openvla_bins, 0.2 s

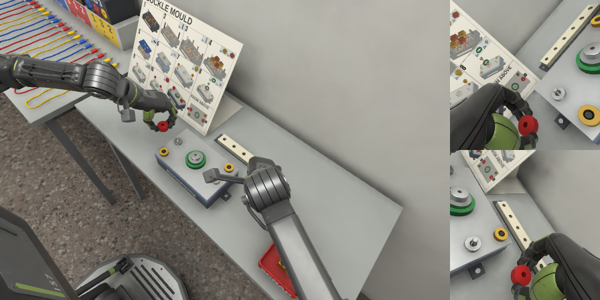R 68 94 646, -5 58 82, 21 -79 57, 25, tips 16 26 124, 24 66 125, 6 66 125, -10 42 56, -22 42 51. L -186 -73 748, -5 57 82, -86 40 -32, 24, tips 16 -28 124, 24 -66 125, 5 -67 125, -10 -41 57, -22 -40 52. Base. Camera 649, 4 -57 -82

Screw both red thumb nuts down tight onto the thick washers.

129 128 128 128 128 128 26 128 129 127 128 128 128 128 128 128 128 128 128 128 128 128 128 128 128 128 128 128 23 128 128 128 128 128 128 128 128 128 128 127 127 128 128 128 128 128 128
